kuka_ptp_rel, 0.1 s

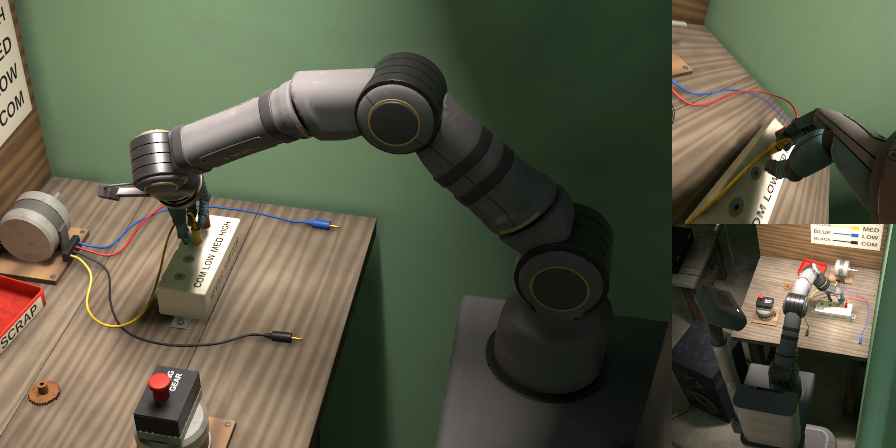R joints 4 41 3 78 136 -67 -71, 556 -124 87, 1 -1 -100, -1 -100 1, 24, tips 13 20 104, 18 57 104, 4 57 104. Torso joints 516. Base. Camera 133 909 960, 16 -77 -62, -98 -20 0

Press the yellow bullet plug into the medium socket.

GRIP(27.1)
SET_middle({middle_x -0.4, middle_y 1.2, middle_z 0.4})
